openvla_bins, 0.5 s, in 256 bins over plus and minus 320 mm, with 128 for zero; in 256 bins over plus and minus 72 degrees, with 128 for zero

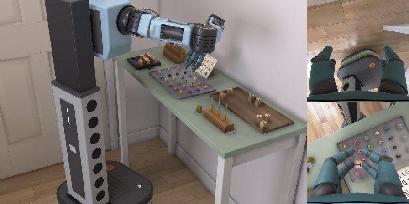R 169 -165 1765, -45 80 40, -4 -46 89, 13, tips 19 -15 131, 19 15 131, -19 15 131, -19 -15 131. L -436 105 2287, 1 88 47, 95 -15 26, 112, tips 19 66 131, 19 -66 131, -19 -66 131, -19 66 131. Base. Camera 1626, -1 -88 -47

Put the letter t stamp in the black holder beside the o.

91 108 167 129 163 147 31 128 128 128 128 128 128 128 128 128 128 128 128 128 128 128 128 128 128 255 128 128 128 128 128 128 128 128 128 128 128 128 128 128 128
